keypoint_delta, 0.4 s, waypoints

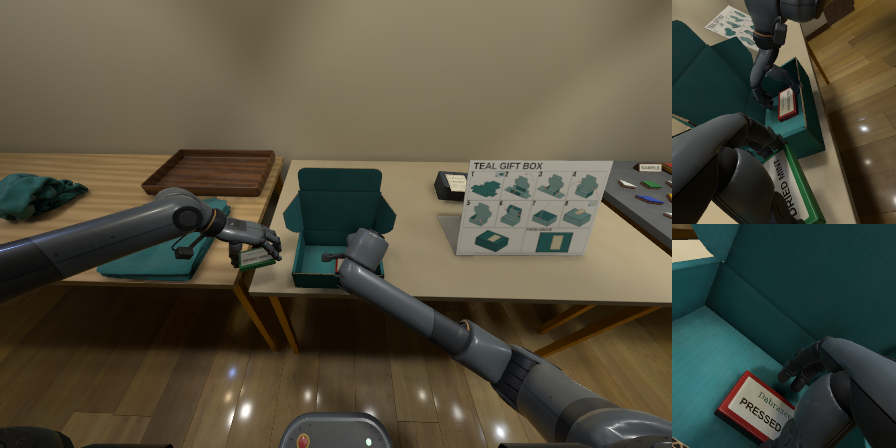R 52 560 403, 1 100 1, 2 -1 100, 67, tips 16 5 124, 27 88 125, 6 89 125, -16 89 121. L -209 483 353, -1 100 0, -95 0 -32, 88, tips 16 4 124, 29 -101 125, 6 -98 125, -17 -99 122. Base. Head 0 45. Camera 1380, 0 71 71, 100 0 0

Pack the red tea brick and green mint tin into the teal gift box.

R512442487510499493490500502t500500500i500500500m500500500r500500500 L504500500514500505485500495t500489502i502504501m499506500r499503500
